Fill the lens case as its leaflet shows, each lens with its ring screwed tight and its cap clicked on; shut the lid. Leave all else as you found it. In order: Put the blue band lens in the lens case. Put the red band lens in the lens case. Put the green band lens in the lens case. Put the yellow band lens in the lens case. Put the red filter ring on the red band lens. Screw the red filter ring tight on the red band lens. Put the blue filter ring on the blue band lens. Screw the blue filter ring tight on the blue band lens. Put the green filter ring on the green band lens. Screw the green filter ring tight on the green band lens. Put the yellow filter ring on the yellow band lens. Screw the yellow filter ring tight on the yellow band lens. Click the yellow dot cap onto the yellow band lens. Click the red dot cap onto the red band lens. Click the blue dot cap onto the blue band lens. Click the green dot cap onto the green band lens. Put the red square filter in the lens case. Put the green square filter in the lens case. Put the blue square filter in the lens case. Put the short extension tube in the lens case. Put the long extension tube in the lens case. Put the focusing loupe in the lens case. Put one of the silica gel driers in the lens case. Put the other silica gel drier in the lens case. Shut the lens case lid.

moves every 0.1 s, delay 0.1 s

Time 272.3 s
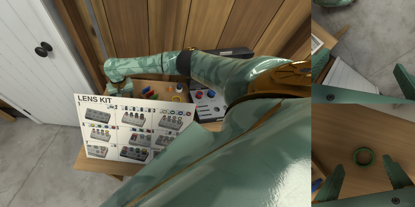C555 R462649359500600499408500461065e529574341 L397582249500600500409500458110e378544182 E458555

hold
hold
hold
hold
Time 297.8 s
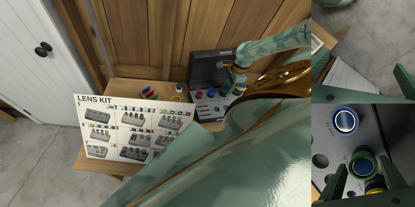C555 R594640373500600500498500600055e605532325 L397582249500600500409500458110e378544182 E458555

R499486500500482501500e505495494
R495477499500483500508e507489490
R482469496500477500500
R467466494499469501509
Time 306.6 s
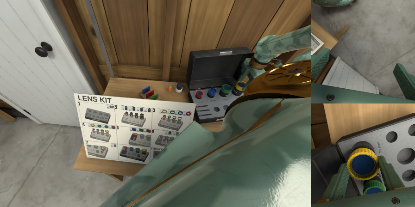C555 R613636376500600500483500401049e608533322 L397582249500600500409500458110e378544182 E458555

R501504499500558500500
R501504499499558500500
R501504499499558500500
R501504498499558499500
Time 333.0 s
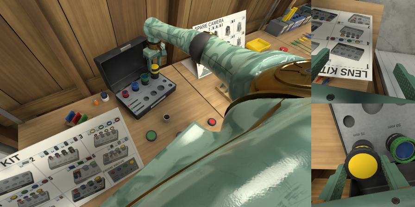C555 R500635407500600500427500431057e538564348 L396582249500600500409500458110e378544182 E458555

R500506500
R500507500
hold
hold
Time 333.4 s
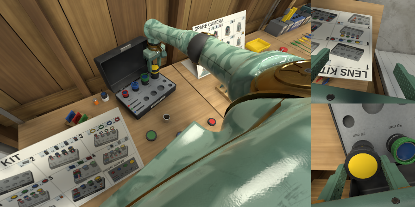C555 R500636408500600500427500431057e537565348 L396582249500600500409500458110e378545182 E458555

R500504499500500500514
R500501499500500500512
hold
R501495500
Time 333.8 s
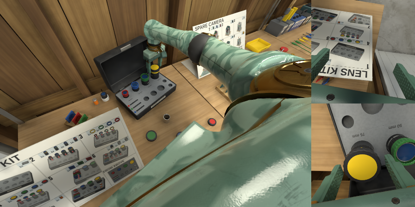C555 R500636407500600500427500431069e538565347 L397582249500600500409500458110e378544182 E458555

R502486498500499500500
R506479494500498500500e523491505
R518486483500495500500
R531498470500491500500
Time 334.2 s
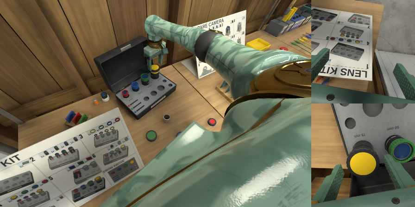C555 R503630404500600501430500429069e548563348 L397582249500600500409500458110e378545182 E458555

R543506460499488500500
R547509455499487500497
R548510453498486500507
R548510452498485500500
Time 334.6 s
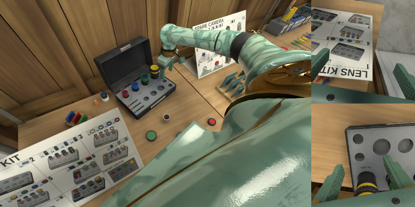C555 R521633387500600501444501417066e576560343 L396582249500600500409500458110e378545182 E458555

R549510452498485500500
R549510452499486500494
R548509453499486500500
R548509453498486500500
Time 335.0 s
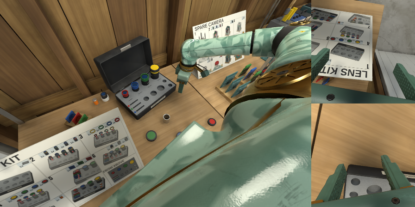C555 R541637368500600501462501408060e595548334 L396582249500600500409500458110e378545182 E458555

R549510453498486500500
R548509453499486500500
R548509453499486500500
R547509454499486500500e511471485
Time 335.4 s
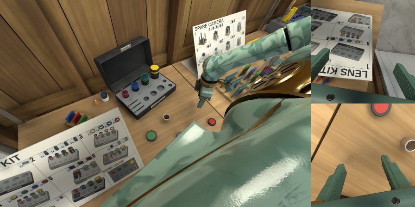C555 R560642349500600501482501402060e603532327 L396582249500600500409500458110e378545182 E458555

R543511459499487500500
R535512466500490500500
R522515478499494500500
R510515490499497500500
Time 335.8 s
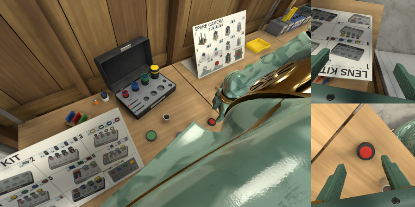C555 R575647335500600500496500400060e605527324 L396582249500600500409500458110e378545182 E458555

R502510498
hold
hold
hold
R497509502
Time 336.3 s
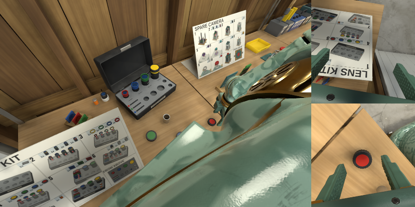C555 R575649334500600500497500400060e605529324 L396582249500600500409500458110e378545182 E458555

R493518503
R493522502
R495520501
R497515500
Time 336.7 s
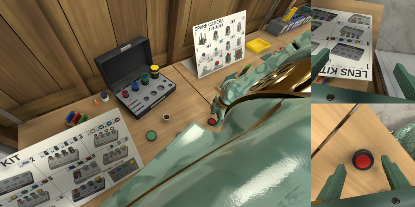C555 R573657335500600499497499400060e604537327 L396582249500600500409500458110e378545182 E458555

R499510500
R501506500
R500504499
R500502500
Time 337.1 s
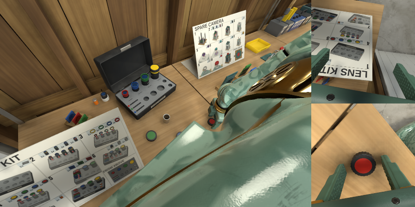C555 R573661335500600500497500400060e603540328 L396582249500600500409500458110e378545182 E458555

hold
hold
R500499500501500500460
R500499500501500500460
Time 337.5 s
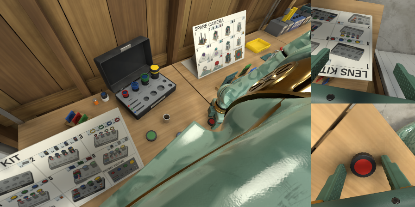C555 R573661335500600500497500400060e603541328 L396582249500600500409500458110e378545182 E458555

R501500499500500500460
R501500499500500500490
R500500500500500500490
R500500500500500500490
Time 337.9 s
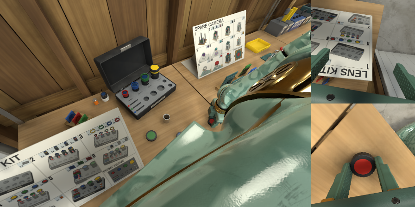C555 R573661335500600500497500400039e603540328 L396582249500600500409500458110e378545182 E458555

hold
hold
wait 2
R499488500
R494478502
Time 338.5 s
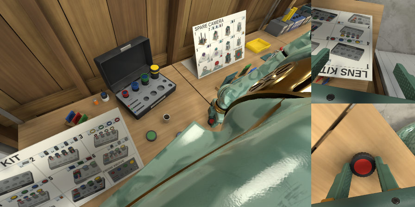C555 R573659335500600500497500400039e603539327 L396582249500600500409500458110e378545182 E458555

R474477508
R454483514
R444486517
R443488517
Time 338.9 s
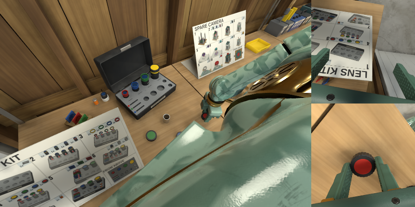C555 R557652340500600500497500400039e602541329 L396582249500600500409500458110e378545182 E458555

R441488518
R440487518
R439487519
R439487519e464529519
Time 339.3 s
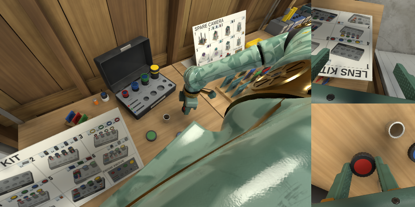C555 R532646348500600500497500400039e593554335 L396582249499600500409500458110e378545182 E458555

R439487519
R439486519
R439487519
R439487519
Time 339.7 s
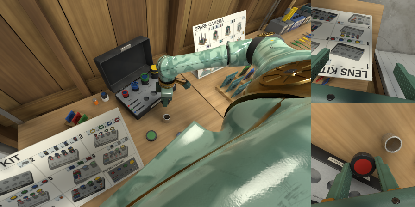C555 R506641356500600499497499400039e574564342 L397582249499600500409499458110e378544182 E458555

R440487518
R439487518
R439487519
R440487519
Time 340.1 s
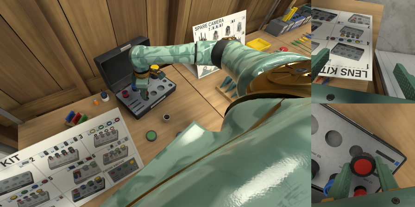C555 R481635364501600499497499400039e550568346 L397582249499600500409499458110e378544182 E458555

R445489517
R453492514
R471501510
R486509505
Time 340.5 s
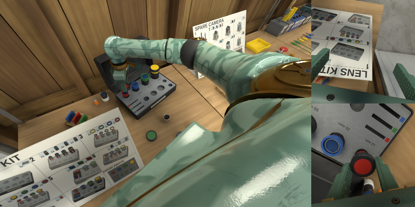C555 R462632369501600499497499400039e529567345 L397582249500600500409500458110e378544182 E458555

R497509502
hold
R502500501501500500500
R501500500
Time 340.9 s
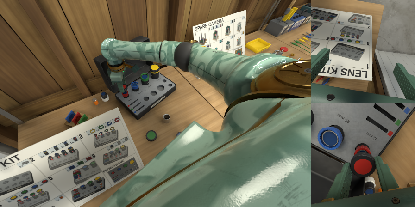C555 R461635370500600500497500400039e527568344 L397582249500600500409500458110e378544182 E458555

R501502500
R501510500
R501517500
R500518500
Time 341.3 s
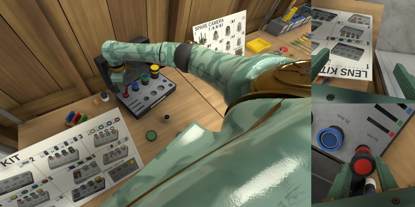C555 R461639370501600500497500400039e527570343 L397582249500600500409500458110e378544182 E458555

R500513499
R500508499
R501506500
R501506500
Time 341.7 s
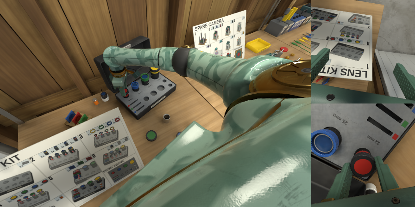C555 R461643370500600500497500400039e526572342 L397582249500600500409500458110e378544182 E458555

R500506500
R500506500
R500507500
R501508499
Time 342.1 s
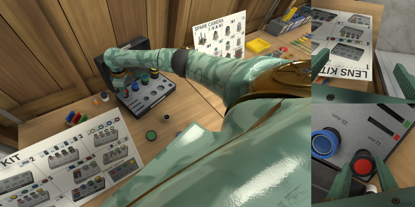C555 R461644370500600500497500400039e525572342 L396582249500600500409500458110e378545182 E458555

R501507500
hold
hold
R501504500500500500514
R501502500500500500512
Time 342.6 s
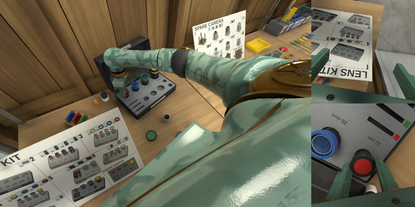C555 R461644370500600500497500400040e525573342 L396582249500600500409500458110e378545182 E458555

R500499500
R500495499
R503486498
R507478495
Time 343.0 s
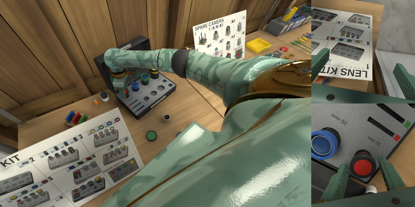C555 R461644370500600500497500400051e526572342 L397582249500600500409500458110e378544182 E458555

R519483486
R533495476500500500504
R545503468
R550505464
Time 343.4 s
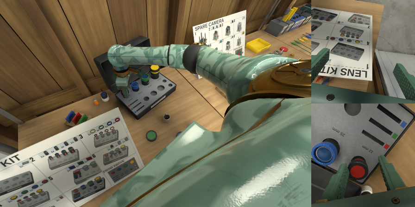C555 R470639363500600501497501400055e543571345 L397582249500600500409500458110e378544182 E458555

R553506461
R555506459499500499505
R556505459
R556505458
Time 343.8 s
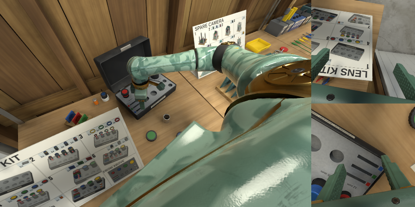C555 R492641347500600501497501400060e565569343 L397582249500600500409500458110e378544182 E458555

R557506458498500500500
R556506458498500500506
R556505459
R555505459
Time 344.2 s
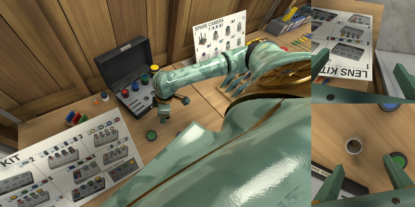C555 R515643330499600501497501400066e585562337 L397582249500600500409500458110e378544182 E458555

R550507463
R542509469
R527513480
R512515491
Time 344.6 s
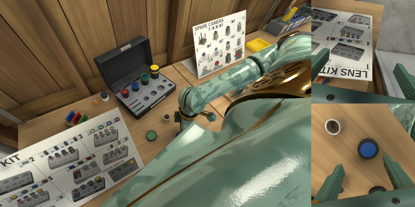C555 R534646316500600500497500400066e595555332 L396582249500600500409500458110e378544182 E458555

R503510498
hold
hold
hold
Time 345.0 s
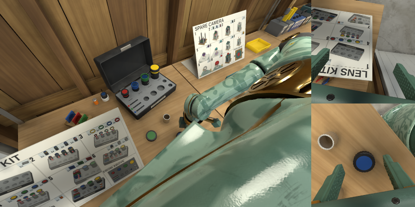C555 R536650315500600500497500400066e595557332 L397582249500600500409500458110e378544182 E458555

R494508500
R488516501
R489520502
R493520501
